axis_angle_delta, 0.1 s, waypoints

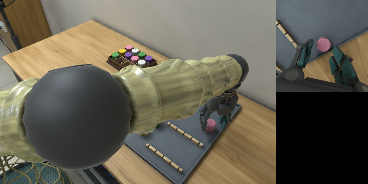R 779 -536 69, 0 0 -100, 80 -60 0, 54. Base. Camera 307 -778 675, 40 60 -69, 81 -58 -3

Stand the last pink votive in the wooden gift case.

position: 0.0 0.0 -0.8; rotation: 0.00 -0.99 -0.17 0.2
base: 0.1 0.0 0.0
